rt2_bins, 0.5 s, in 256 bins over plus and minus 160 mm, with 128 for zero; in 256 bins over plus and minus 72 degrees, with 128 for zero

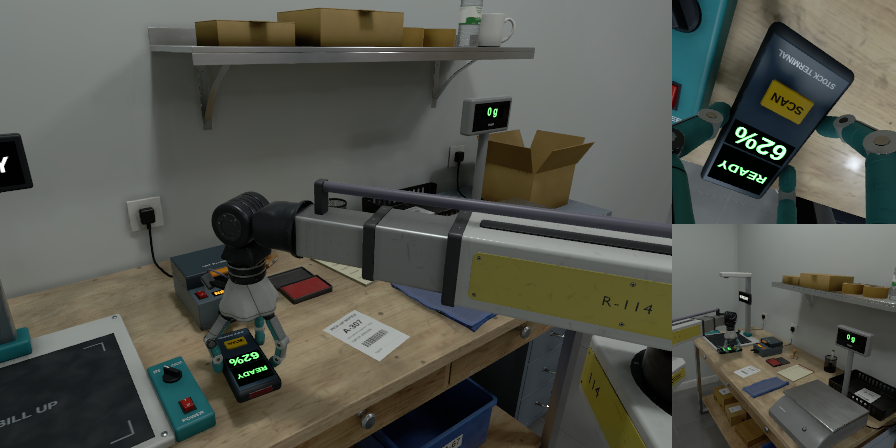R 643 -139 64, 0 -1 -100, -76 -65 0, 77, tips 0 -61 146, 32 23 146, -31 22 146. Camera 396 460 553, 16 -92 -37, -98 -18 0

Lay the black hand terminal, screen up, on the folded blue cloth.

0 121 122 127 129 127 129 145 128 128 128 131 127 128 125 127 128
